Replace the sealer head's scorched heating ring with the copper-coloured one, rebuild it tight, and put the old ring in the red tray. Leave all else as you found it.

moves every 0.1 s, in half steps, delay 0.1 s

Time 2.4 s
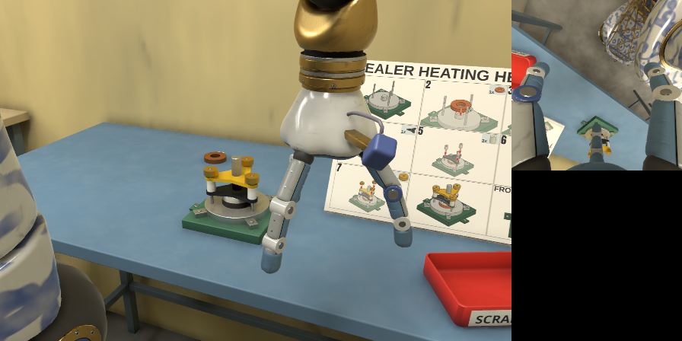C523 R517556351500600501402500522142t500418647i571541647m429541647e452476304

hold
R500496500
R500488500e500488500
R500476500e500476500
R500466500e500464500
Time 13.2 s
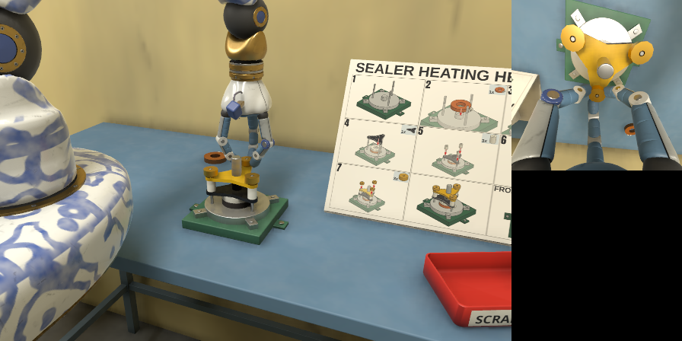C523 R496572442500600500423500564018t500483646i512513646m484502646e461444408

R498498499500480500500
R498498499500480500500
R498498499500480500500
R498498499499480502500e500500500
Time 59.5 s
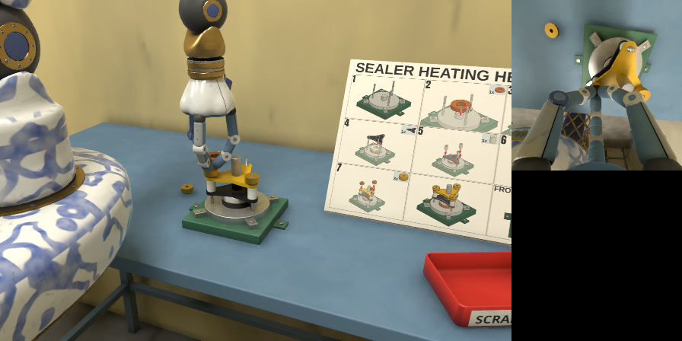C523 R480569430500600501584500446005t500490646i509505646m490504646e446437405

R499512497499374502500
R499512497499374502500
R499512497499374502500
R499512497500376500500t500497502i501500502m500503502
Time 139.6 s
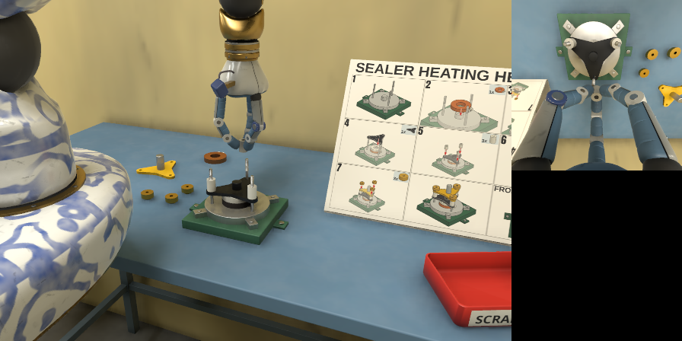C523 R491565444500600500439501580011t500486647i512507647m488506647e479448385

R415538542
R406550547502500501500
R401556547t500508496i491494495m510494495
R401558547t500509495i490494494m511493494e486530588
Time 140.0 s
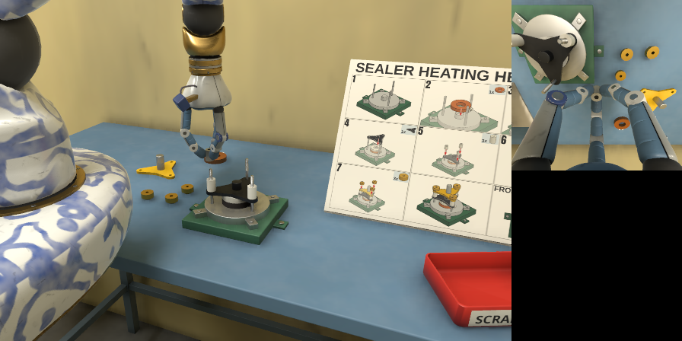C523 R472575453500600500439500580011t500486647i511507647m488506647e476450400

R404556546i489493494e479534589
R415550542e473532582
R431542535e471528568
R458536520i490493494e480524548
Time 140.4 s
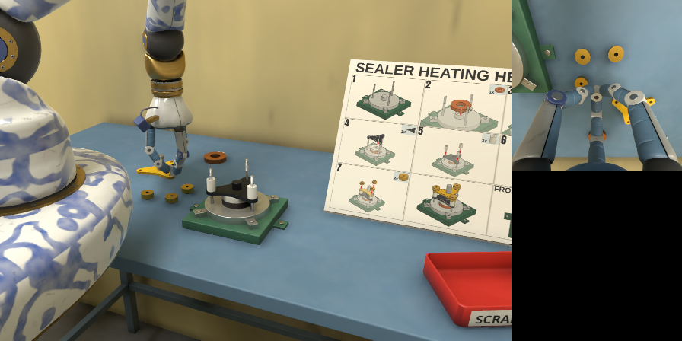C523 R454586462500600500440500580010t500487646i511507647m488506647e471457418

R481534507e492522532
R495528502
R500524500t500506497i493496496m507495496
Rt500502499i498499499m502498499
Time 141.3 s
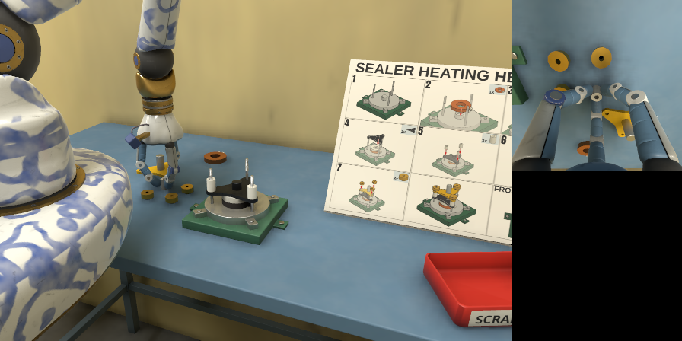C523 R451593463500600500439500580014t500485646i513508647m487507647e470462424

Rm498501500
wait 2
R501480498
R504460495
R515444481
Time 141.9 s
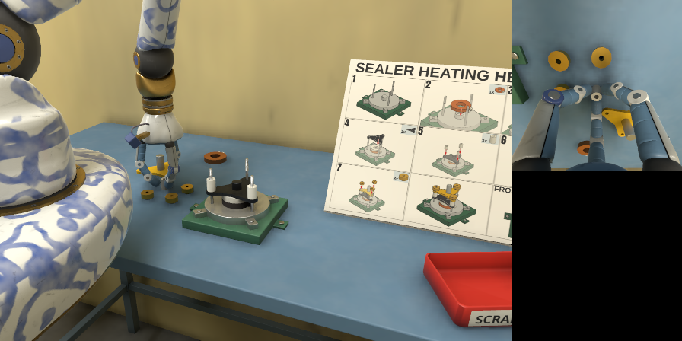C523 R451590463500600500439500580018t500483646i515508647m484508647e470459421

R529436465
R547438445
R562442427
R569446417
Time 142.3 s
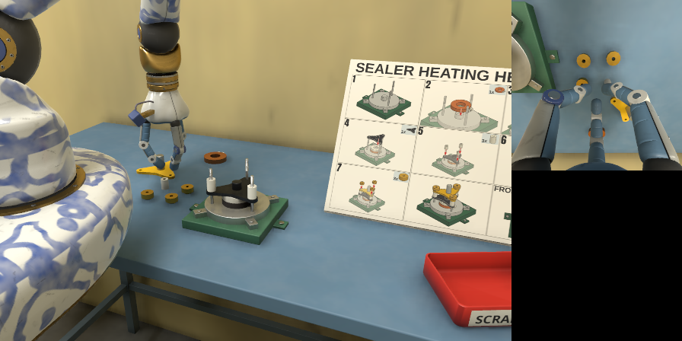C523 R459577454500600501439499580018t500483646i515508647m484508647e471448404

R570450415e502462395
R568458419e498472404
R563468425e492478417
R548480443
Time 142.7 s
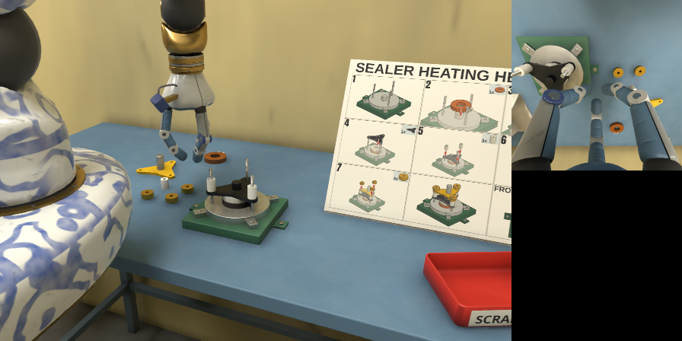C523 R474567437500600501439499580018t500483646i515508647m484508647e470441383

R533492462
R517498481
hold
hold
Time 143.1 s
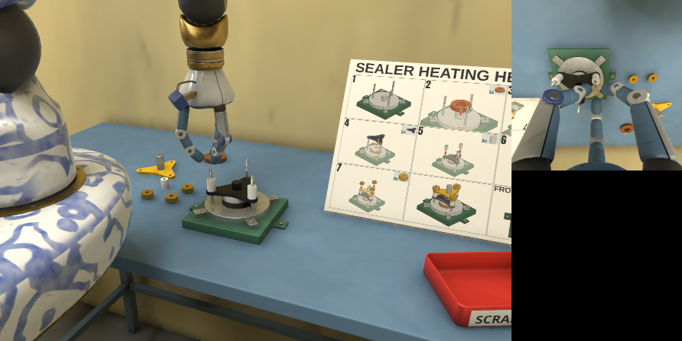C523 R480566430500600501439499579018t500483646i515508647m484508647e470440378

hold
R500500500
hold
hold
R500516500
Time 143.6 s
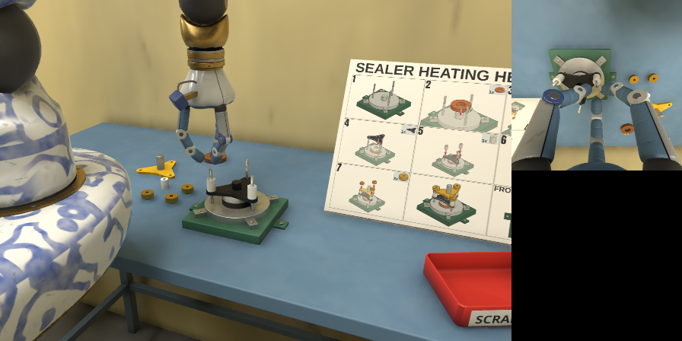C523 R480566430500600500439500580018t500483646i515508647m484508647e470440379

R498532499498500499500
R498546499
R500550500
R500540500
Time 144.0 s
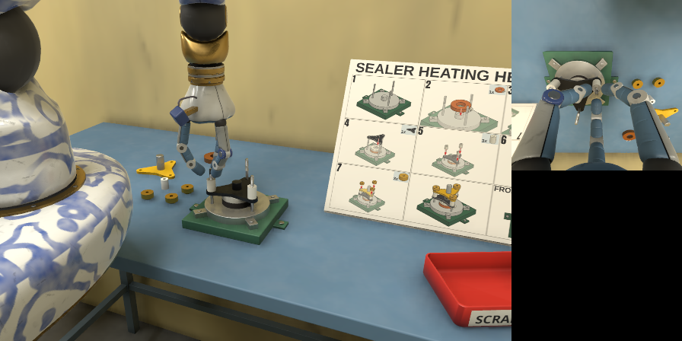C523 R480575430500600499439501579018t500483646i515508647m484508647e475445385

R500526500
R498512499
hold
hold
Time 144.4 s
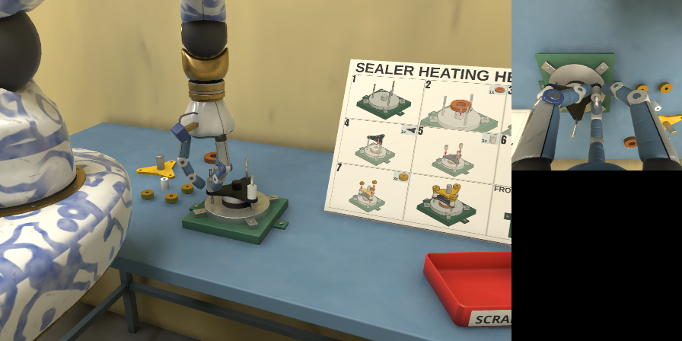C523 R479578430500600499439501579018t500483646i515508647m484508647e476446387

Rt500502500i497498499m504499499
Rt500505500i495497499m505497499
Ri495497500m505497500
Rt500502500i498499500m502499500
Rt500502498i496498497m504498497
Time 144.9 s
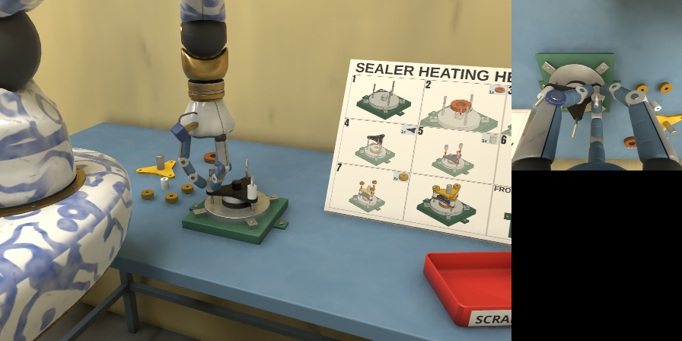C523 R479578430500600499439501580013t500486647i512507647m487507648e476446387

Rt500506497i492496495m508495495
R500498500t500509495i489494493m511494493
R500488500t500508496i490494494
R500476500i491494495
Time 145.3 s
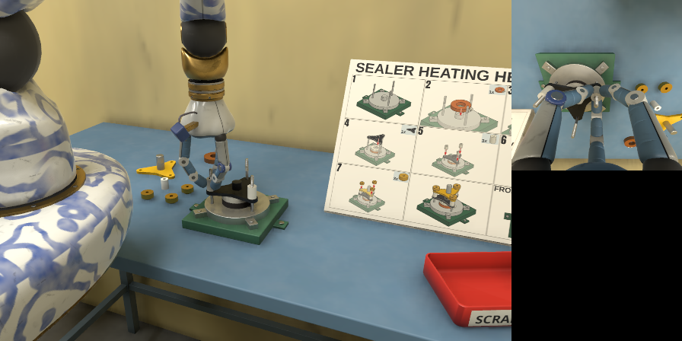C523 R479577430500600499439501580010t500487646i511507646m488507646e476446387

R500458500
R500444500m509494495
R500446500
R500460500e482484472
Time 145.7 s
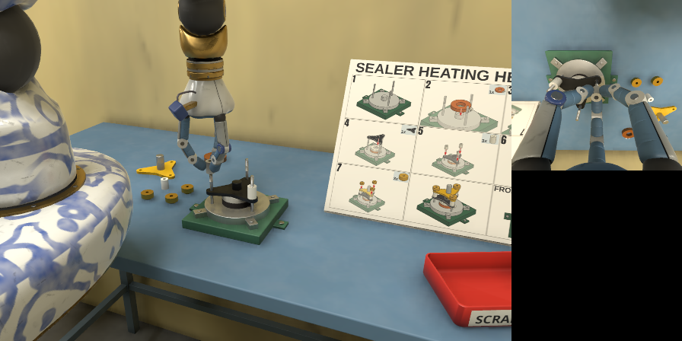C523 R479568430501600500439501580010t500486646i511506646m489507646e471442382

R502478501
hold
hold
hold
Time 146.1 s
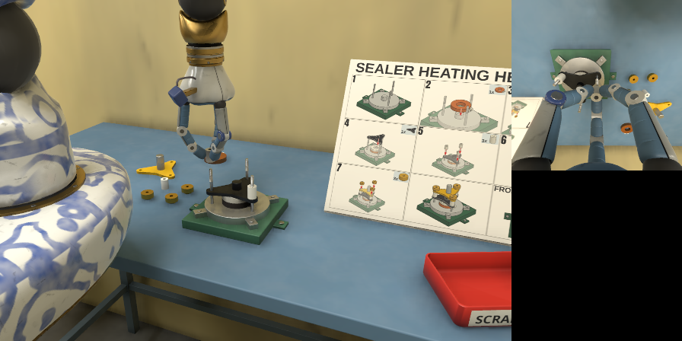C523 R480564430500600499439501580011t500486646i511506646m488507646e469440378

R493494506
R483492512
R465504528
R446522546
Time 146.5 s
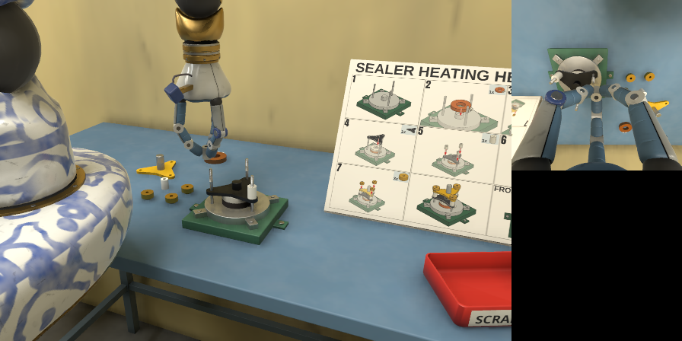C523 R476564433500600499439501580011t500486646i511506646m488507646e468439381

R429538560
R419546566502500501500
R416548569
R417550570
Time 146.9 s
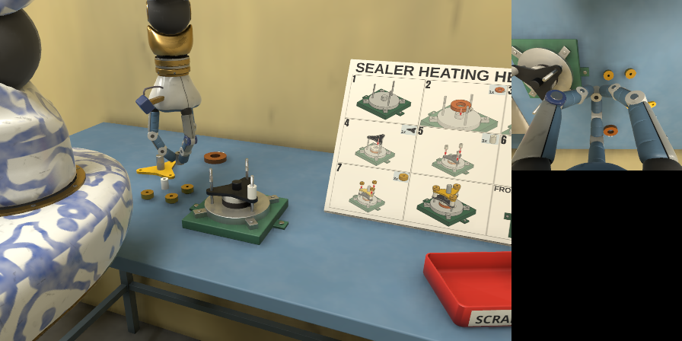C523 R459573446500600500439500580011t500486646i511506646m488507646e469445400

R418548568e486542597
R419548566
R436544554
R454540538
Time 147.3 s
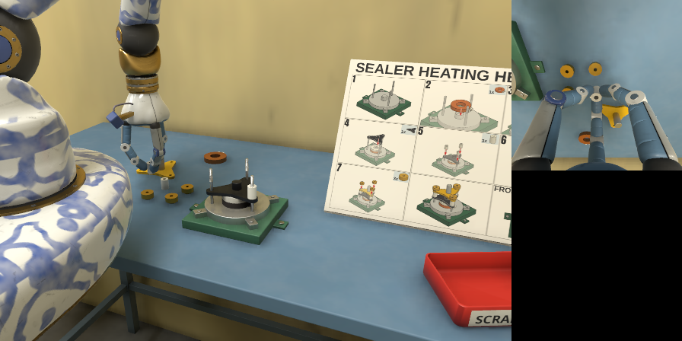C523 R444583459500600499439500580011t500486646i511506646m488507646e466452415

R476538518
R493536506
R499530502
R500522500t500506497i493495496m507496497
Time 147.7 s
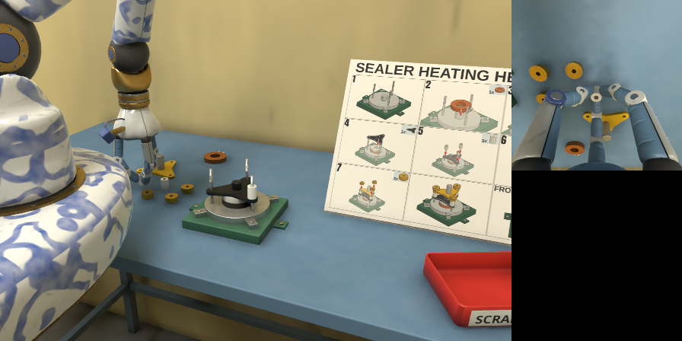C523 R440592462500600500439500580011t500486646i511506646m488507646e462459427

R501512498t500502499i498498499m502499499
Rt500499500i501500500m499500500
Rt500499500i501501500m499501500
Rt500498500i501501500m499501500
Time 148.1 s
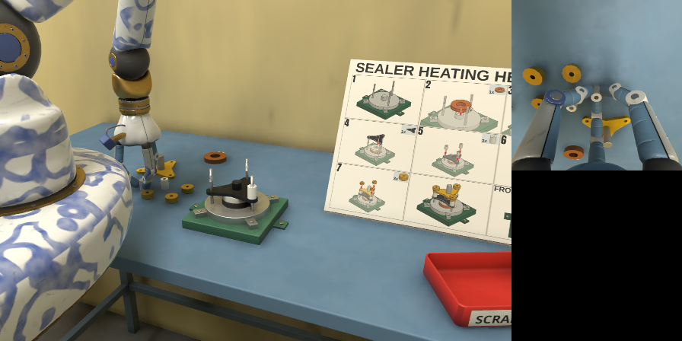C523 R440593462500600500439500580013t500485646i512507646m487507646e462460428

R500500500
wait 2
R500480500i501500500
R503460497t500499500i502501500m499500500
R520444485
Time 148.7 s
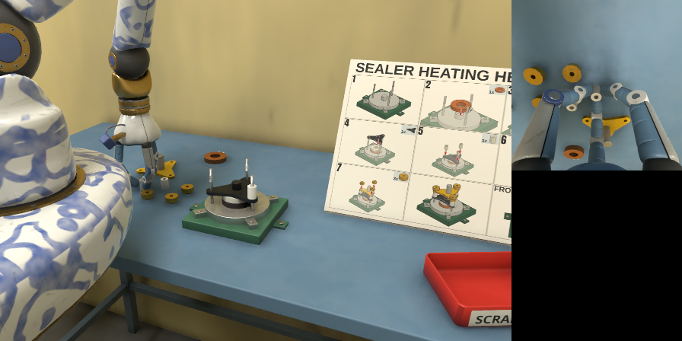C523 R440590462500600500439500580016t500484646i513508646m486508646e462457425

R538440474
R562444456m499501500e533462418
R581452443
R591456436
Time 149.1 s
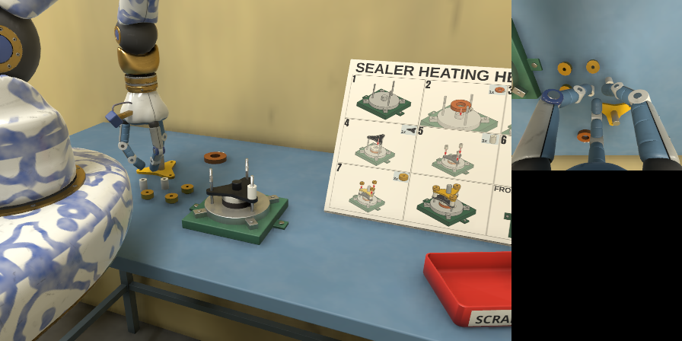C523 R450578455500600501439500580018t500483646i515509646m485508646e468448408

R593458435
R592462434
R594464433
R594472433e513490418
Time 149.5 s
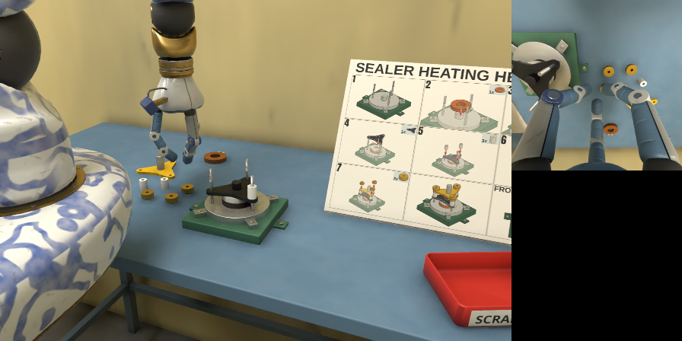C523 R470570441500600501439499579019t500483646i515509646m485509646e471442388

R597478432e515498423
R592488434
R585494440
R564498457
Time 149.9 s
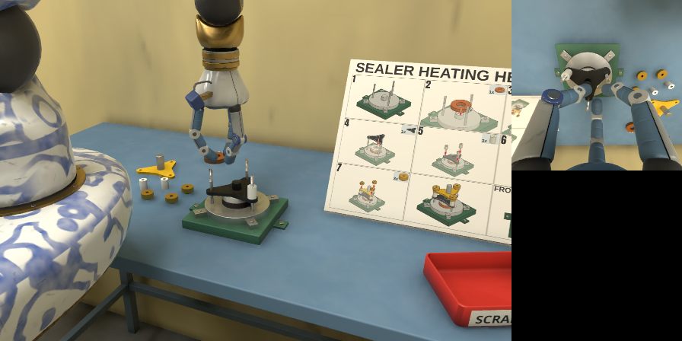C523 R490566427500600500439499580019t500483646i515509646m485509646e474443373

R542500471
R520500485
hold
hold
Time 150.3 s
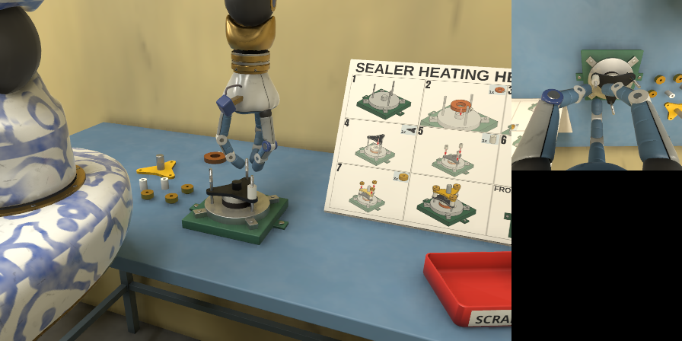C523 R498565422500600500439500580019t500483646i515509646m485509646e475444370

hold
hold
R502516501
R504532502
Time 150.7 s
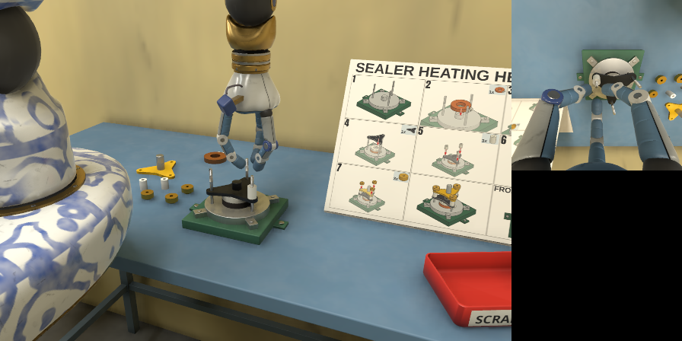C523 R498565422500600500439500580019t500483646i515509646m485509646e475443371

R504546502
R500550500
R498540499
R500526500
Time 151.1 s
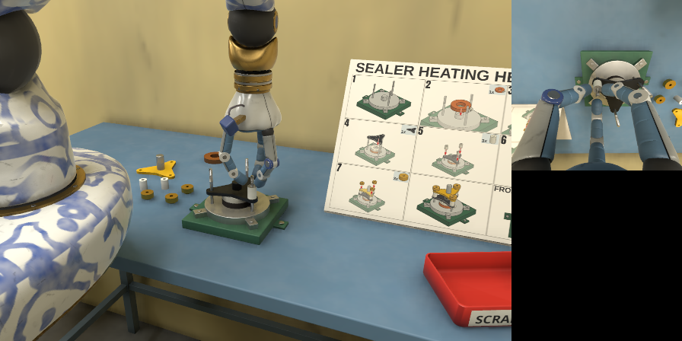C523 R498576422500600500439500580019t500483646i515509646m485509646e482449375

R500512500
hold
hold
Rt500502500i498499500m502499500
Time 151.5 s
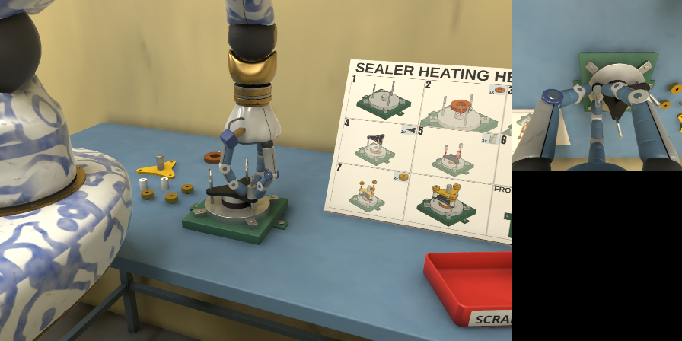C523 R498578422500600500439500580019t500483646i515509646m485509646e483450376

Rt500504500i497498500m504498500
Ri497498500
Rt500504500i496498500m504497500
Rt500501500i499500500m501499500
Rt500503498i495497497m505497497
Rt500506496i491495494m509495494
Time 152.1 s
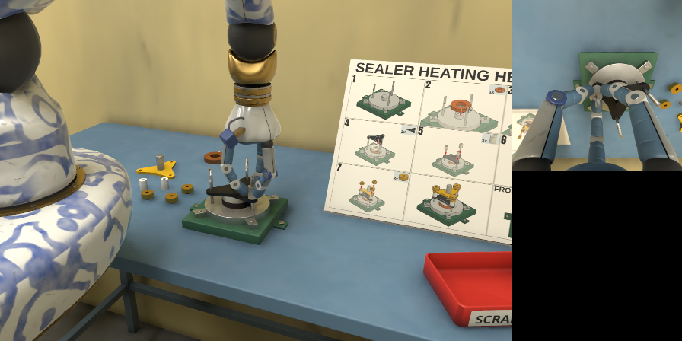C523 R498578422500600500439500580013t500486647i513507647m488507647e483450376

Rt500508496i489494494m511494494
R500498500
R500488500i491494495m509495495
R500476500
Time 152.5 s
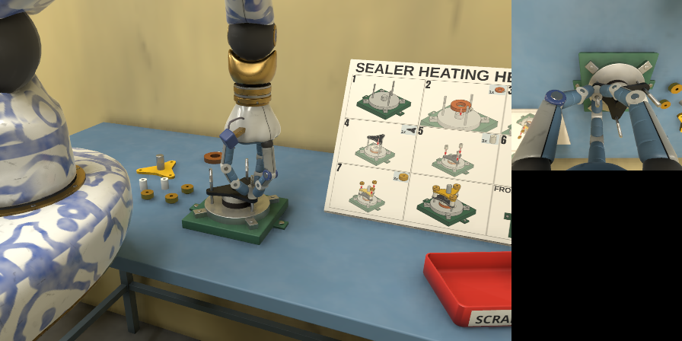C523 R498578422500600500439500580011t500487646i512507646m489507646e482449376

R500458500e480482477
R500444500e471476471
R501446498
R500460500
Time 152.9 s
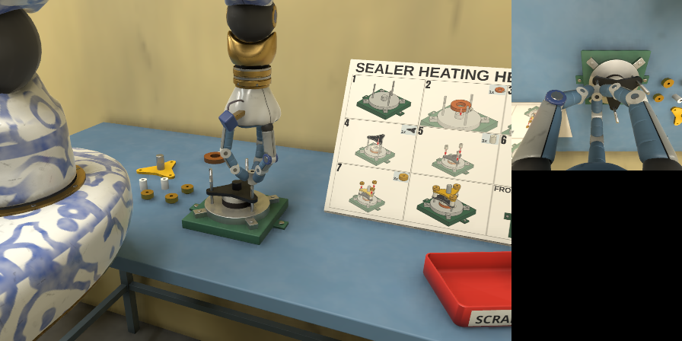C523 R498568422500600500439500580011t500487646i512506646m489507646e476444371

R499478502
hold
hold
hold
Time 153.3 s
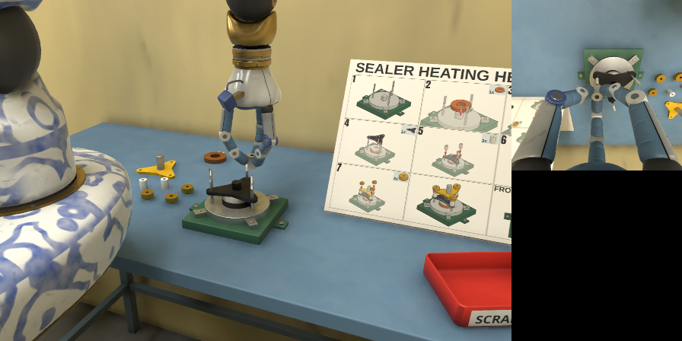C523 R498564422500600500439500580011t500487646i512506646m489507646e475443370

R483500508
R460502519
R432504533
R410506543
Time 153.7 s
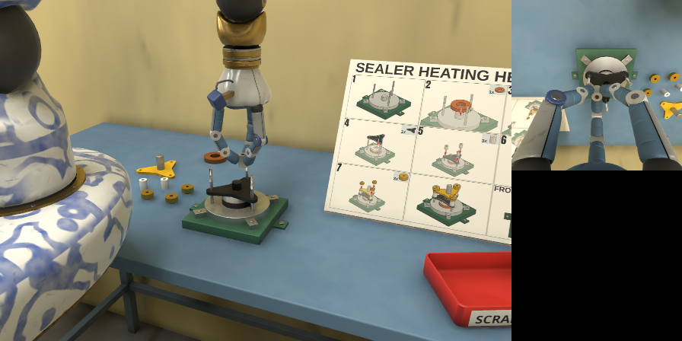C523 R493564425500600500439500580011t500487646i512506646m489507646e473442372

R396512549
R391520551e486500564
R393530552499498502500e493510574
R396538549e492516584
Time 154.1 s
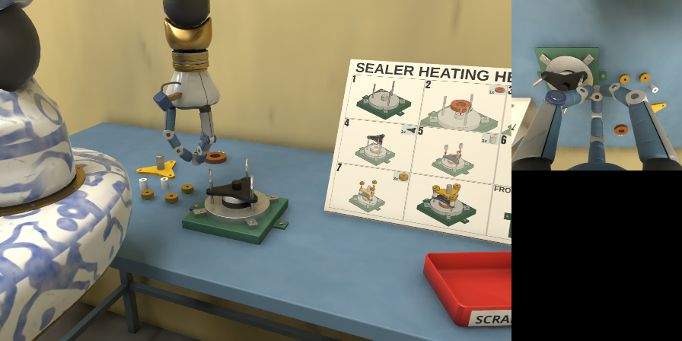C523 R467569437501600499439501579011t500487646i512506646m489507646e468441388

R397546547e486522593
R399548548e478528600
R401550549e469532602
R402548545e461534599
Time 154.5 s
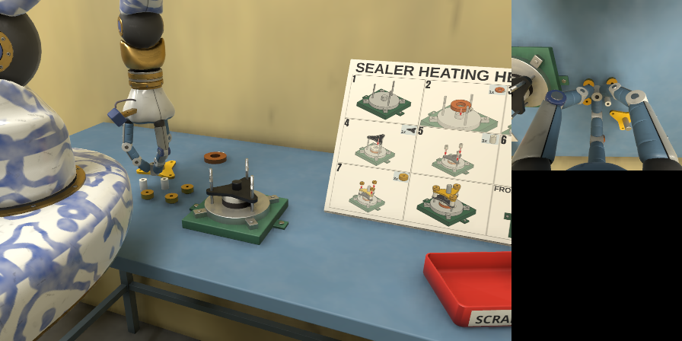C523 R446579447500600499439501579011t500487646i512506646m489507646e463446410

R420542536e461532581
R441538528e465528563
R468536516e477526546
R487536505e484524535
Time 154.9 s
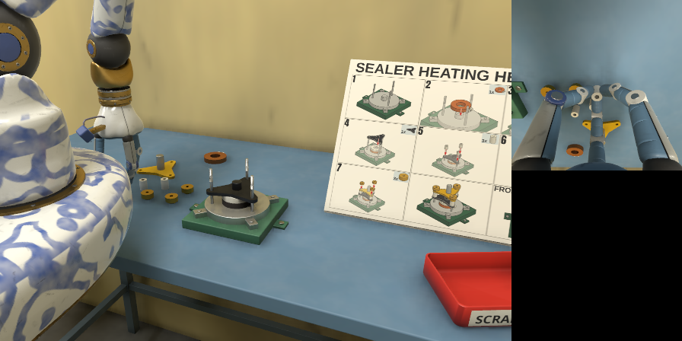C523 R433587453500600499439501579011t500487646i512506646m489507646e457452422

R498530499e488518525
R501524498t500506497i492496496m506496496e492514518
R500512500t500502499i497499499m502499499
Rt500499500i501500500m499500500
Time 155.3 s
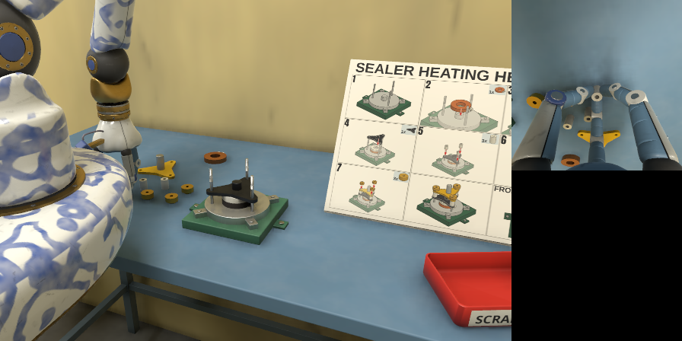C523 R432593453500600499439500579011t500487646i512506646m488507646e455456428

R502502501t500499500i502501500m499501500
Rt500498500m499501500
hold
hold
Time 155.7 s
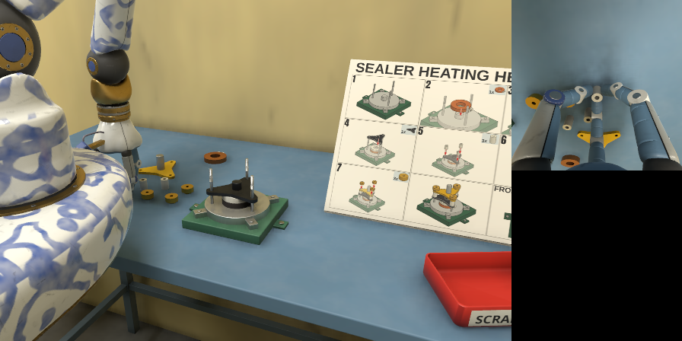C523 R432594453500600500439500579015t500484646i514507646m487508646e455456429

hold
Rm499500500
R500494500t500499500
R500480500i501501501m498501501
R505462498500502500500t500498501i502502501m498501501
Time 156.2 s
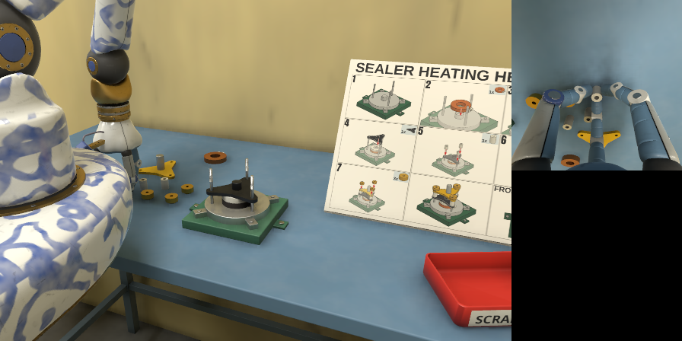C523 R432593453500600500439500579016t500484646i514507646m486508646e455455427

R519448493500510500500
R537444486500520500500
R562450475500532500500m499501500
R585458468498542499500
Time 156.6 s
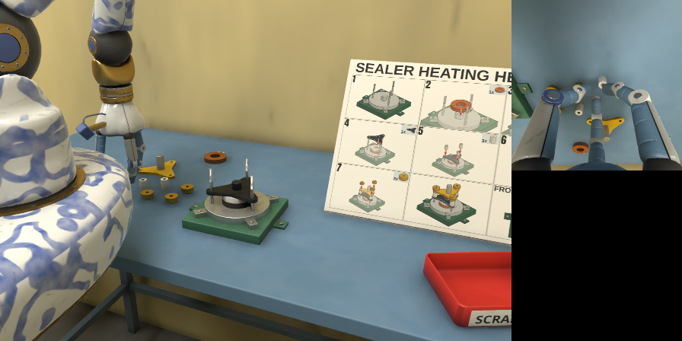C523 R438582451500600500447500585020t500482647i516509647m485509647e459447415

R596460463498548499500
R601460462500552500500
R599460462500552500500
R602462461498550499500e516484431
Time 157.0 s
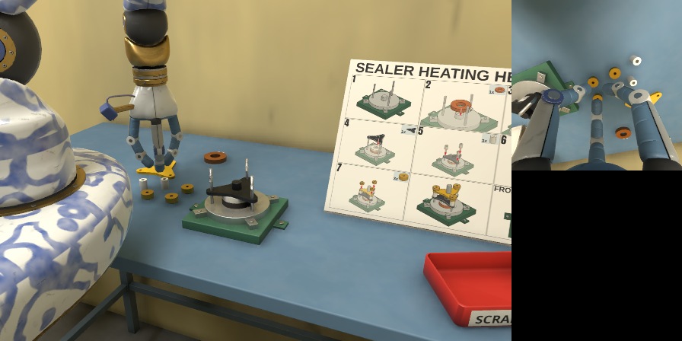C523 R458573443500600500481500598021t500482647i516509647m484509647e463441398

R602468461498552499500
R601474462498552499500
R593482465498548499500
R582490469500542500500
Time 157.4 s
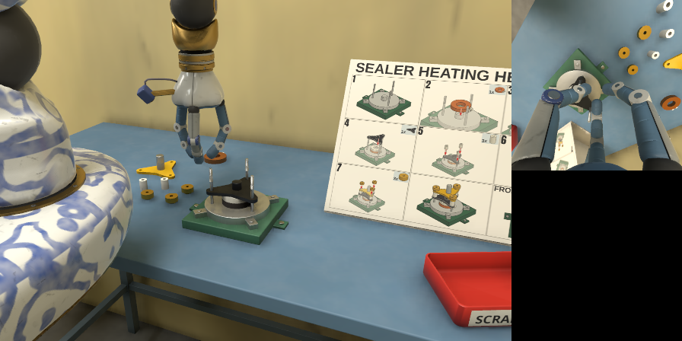C523 R480567435500600500519500598021t500482647i516509647m484509647e466439387

R561496477501530498500
R537498486499518497500
R516500494
R505500498
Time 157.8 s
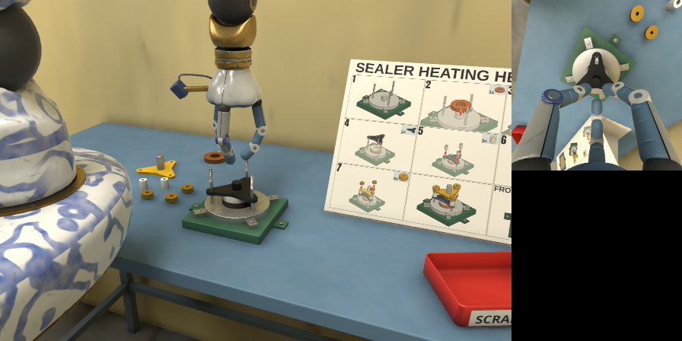C523 R491566431500600500538500593021t500482647i516509647m484509647e468440385

R500500500500500500500
hold
hold
R500502500
R497516501
